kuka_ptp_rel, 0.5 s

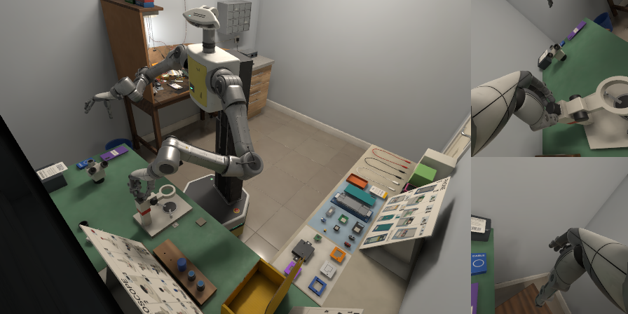R joints 29 54 -49 129 0 -91 91, 603 -278 205, 35 -3 -94, 85 -42 32, 104, tips 9 -10 133, 25 112 135, 6 113 135, -11 113 131. L joints 9 55 3 116 73 -73 -39, 576 424 193, 28 10 -96, -51 86 -6, 24, tips 15 -31 134, 26 -70 135, 7 -71 135, -11 -47 60. Torso joints 791. Base. Camera 673 1176 956, -45 -64 -62, -84 54 7

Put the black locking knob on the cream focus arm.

R: PTP_REL {A1 -0.05, A2 0.05, A3 0.02, A4 0.16, A5 -0.05, A6 -0.08, A7 0.02}
L: PTP_REL {A1 4.61, A2 2.58, A3 -0.98, A4 -8.05, A5 15.11, A6 -6.31, A7 -19.83}
L: GRIP(27.0)
L: SET_thumb({thumb_x -2.0, thumb_y 19.4, thumb_z 4.9})
L: SET_index({index_x 0.9, index_y -11.2, index_z 2.2})
L: SET_middle({middle_x 0.0, middle_y -11.6, middle_z 3.4})
